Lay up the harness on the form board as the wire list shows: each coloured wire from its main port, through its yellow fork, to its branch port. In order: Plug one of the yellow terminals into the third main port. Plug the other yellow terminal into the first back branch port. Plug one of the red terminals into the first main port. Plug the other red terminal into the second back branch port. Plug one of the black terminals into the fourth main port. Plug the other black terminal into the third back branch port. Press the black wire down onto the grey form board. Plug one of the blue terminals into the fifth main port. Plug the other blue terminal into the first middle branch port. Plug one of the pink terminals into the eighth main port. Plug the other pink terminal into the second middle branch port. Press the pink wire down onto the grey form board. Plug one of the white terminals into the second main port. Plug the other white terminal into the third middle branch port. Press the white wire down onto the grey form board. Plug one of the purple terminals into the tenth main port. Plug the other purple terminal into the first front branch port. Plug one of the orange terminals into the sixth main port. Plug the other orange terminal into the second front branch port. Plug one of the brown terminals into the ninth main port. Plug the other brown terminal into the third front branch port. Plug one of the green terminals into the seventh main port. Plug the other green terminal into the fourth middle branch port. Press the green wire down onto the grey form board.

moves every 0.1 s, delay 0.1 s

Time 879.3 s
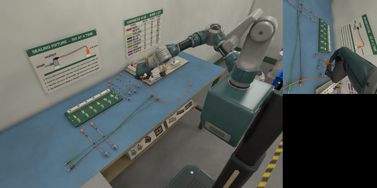C541 R504659467497593538401502488000t520536606i519555607m506545563r490543556l478542551e603597487

B528469501
B535461501
B540454501
B544450500
R501499498t500510495 B546448501
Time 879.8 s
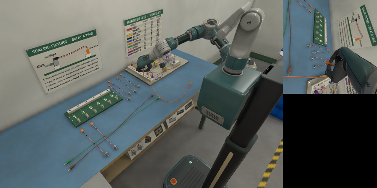C541 R506659494497593537401502487000t520535606i519556608m506545563r490543556l478542551e605598514

B546449501
B543451501
B539455501
B534460501
B528468501
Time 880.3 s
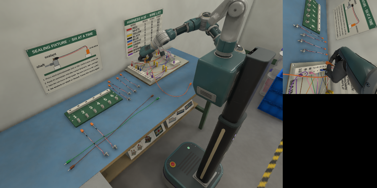C541 R509659526497593537401501487000t520535606i519556608m506545563r490543556l478542551e607597546

B521477500
B512487500
hold
hold
hold
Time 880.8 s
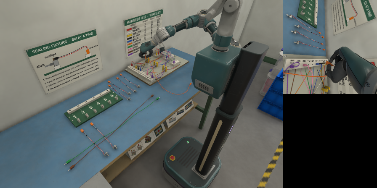C541 R509659534497593537401502487000t520535606i519556608m506545563r490543556l478542551e608597554

hold
hold
hold
hold
hold
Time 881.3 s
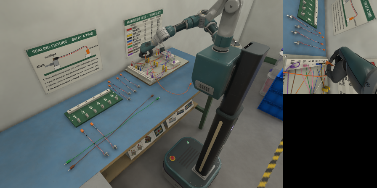C541 R509659535497593537401501487000t520535606i519556608m506545563r490543556l478542551e608597554

R498507501506494504500
R497515503512488508500
R497521505516485511500t499511494i502489493
R497520504516485511500t499510495i502490494
R497519504516485511500t499511495i501489493
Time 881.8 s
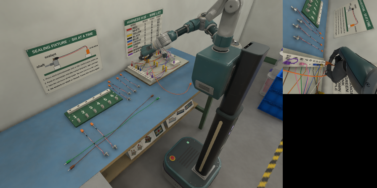C541 R507666537478583552405494469000t518536606i522556608m506545563r490543556l478542551e612605556

R497519504516485511500t501510495
R497520504516485511500t502511494
R496520504516485511500t502514493i503487491
R496519504516485511500t502513493e515533501
R497518504515485511500e517532500
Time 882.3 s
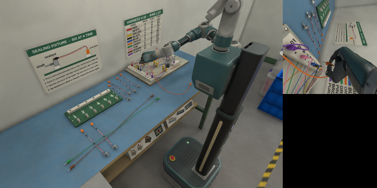C541 R504675541449560562418490443000t518535606i519556608m506545563r490543556l478542551e618621558

R498512503510490507500
Rt502514492
Rt502513493
Rt501510495i502490494
hold
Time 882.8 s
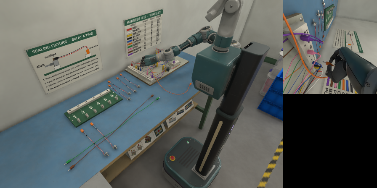C541 R504678542441551562424491435000t518535606i519556608m506545563r490543556l478542551e621626558

hold
Ri502490493
R500499498
hold
hold
hold
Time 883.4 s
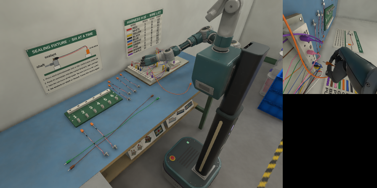C541 R504678542441551562424490435000t518535606i519556608m506545563r490543556l478542551e621626558

R500509499501500500500
R500519499502500500500
R500526499502500500500
R499524499502501501500
R499519499
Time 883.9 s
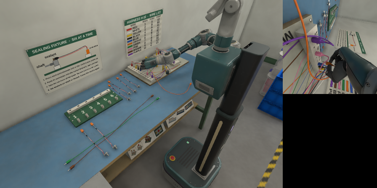C541 R503686542441550564424492436000t518535606i519556608m506545563r490543556l478542551e620634556

R500512499501500500500
R500504499
Rt502511494i502489493
Rt502514493i503487491
Rt502513493
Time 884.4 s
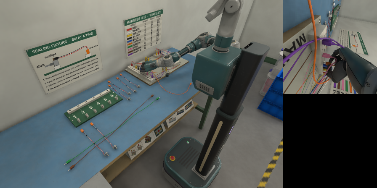C541 R503689542441549564424492435000t518536606i521556608m506545563r490543556l478542551e620636556

Rt501509495i500490493
Rt502510495
R500502498i502490494
R499505498
R499507498
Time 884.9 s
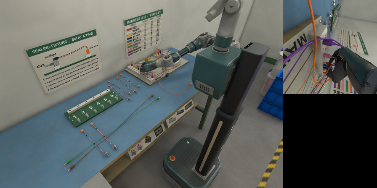C541 R503690542441549564424492436000t518536606i519556608m506545563r490543556l478542551e620637556

R500508498t502514492i503487492
R500509498t502516491i503485491
R500510498t503518490i504483489
R500510499t504520488i505481487
Rt505522486i505478484e498502499
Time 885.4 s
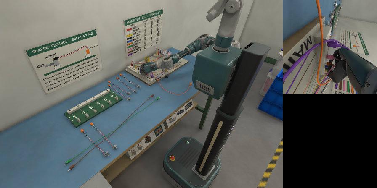C541 R503692542441549564424492435000t514536605i518556608m506545563r490543556l478542551e620639555

hold
R500505499i505478483
hold
hold
R501505499501500499500
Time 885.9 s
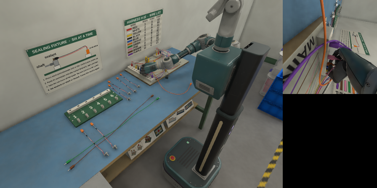C541 R503693542441549564424492435000t514537605i519556608m506545563r490543556l478542551e620639555

R502506499
hold
R501506499
hold
hold
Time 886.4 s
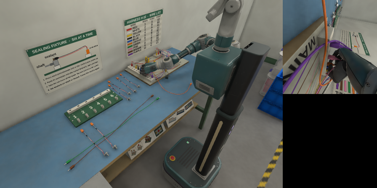C541 R503693542441549564424493435000t514537605i519556609m506545563r490543556l478542551e620639555

R501503499i505478483
R500500498t506518489i504481486m500500502r500500501l501499501
R500500498500501499500t505508496i502492493m500499506r501497503l501498503
R501499498t503497500i499504498m500498508r501497506l501499505
R504494494t503494502i499507499m500500506r500499505l501498507
